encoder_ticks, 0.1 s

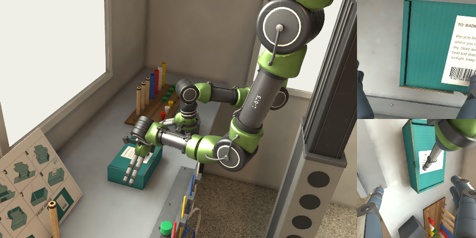R joints -29 -11 110 4 -109 31, 405 -77 166, 50 -3 -87, 87 -1 50, 126, tips 0 -75 145, 12 74 146, -12 74 147. L joints -19 4 79 34 -65 96, 495 37 72, 17 8 -98, 0 -100 -8, 126, tips 0 104 126, 12 -102 128, -12 -101 130. Torso joints 808. Base. Camera 134 1006 920, 19 -84 -51, -96 -27 9
1724,1928,3303,2098,807,2402,126,0,-75,145,12,74,146,-12,74,147,1829,2090,2947,2431,1305,3136,126,0,104,126,12,-102,128,-12,-101,130,808,0,0,2048

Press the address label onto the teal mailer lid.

1725,1929,3303,2098,807,2401,126,0,-75,145,12,74,146,-12,74,146,1826,2093,2934,2427,1313,3134,126,0,103,127,12,-102,128,-12,-102,128,808,0,0,2048
